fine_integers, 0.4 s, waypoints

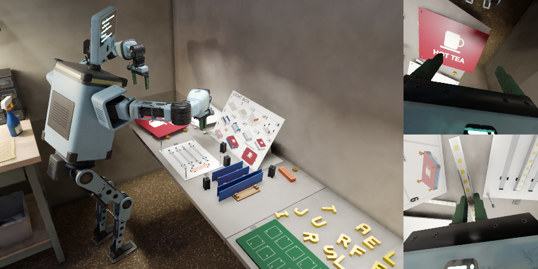R 485 -426 952, 0 0 -100, -100 -3 0, 14. L 368 -17 1139, 0 -1 -100, -1 100 -1, 110. Base. Camera -661 -1490 1842, 63 59 -51, 69 -73 1
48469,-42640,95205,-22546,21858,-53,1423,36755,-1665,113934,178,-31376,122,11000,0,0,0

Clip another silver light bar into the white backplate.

42646,-46374,98687,-20836,23588,22,23,36697,-1700,113972,177,-31383,125,11000,-2,-2,0
